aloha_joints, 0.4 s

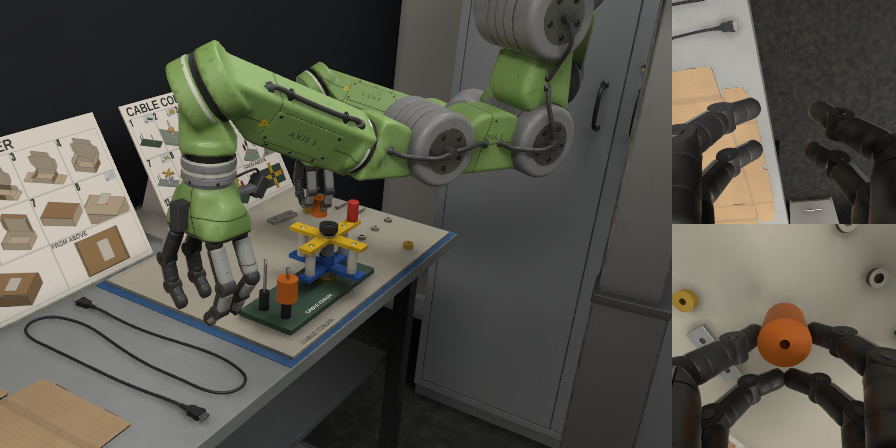R joints -3 4 39 57 137 123 4, 540 -177 80, 0 0 -100, -72 70 -1, 28, tips 18 -21 146, 18 23 147, -18 6 141, -18 -7 141. L joints 55 -7 88 33 118 151 45, 336 565 268, 1 0 -100, -96 28 -1, 35, tips 18 25 147, 18 -25 147, -18 -25 147, -18 25 147. Torso joints 821. Base. Camera -95 1259 737, 34 -85 -41, -91 -40 7
[0.969, -0.119, 1.532, 0.582, 2.055, 2.637, 0.793, 0.28, 0.018, 0.025, 0.147, 0.018, -0.025, 0.147, -0.018, -0.025, 0.147, -0.018, 0.025, 0.147, -0.045, 0.063, 0.677, 0.995, 2.393, 2.147, 0.069, 0.22, 0.018, -0.021, 0.146, 0.018, 0.023, 0.147, -0.018, 0.006, 0.141, -0.018, -0.007, 0.141, 0.821, 0.000, 0.000, 0.000]

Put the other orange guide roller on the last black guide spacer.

[0.970, -0.121, 1.535, 0.582, 2.055, 2.638, 0.791, 0.28, 0.018, 0.025, 0.147, 0.018, -0.025, 0.147, -0.018, -0.024, 0.147, -0.018, 0.024, 0.147, -0.256, 0.220, 0.613, 0.927, 2.372, 2.194, 0.361, 0.11, 0.018, -0.007, 0.141, 0.018, 0.002, 0.139, -0.018, 0.003, 0.139, -0.018, -0.003, 0.139, 0.821, 0.000, 0.000, 0.000]
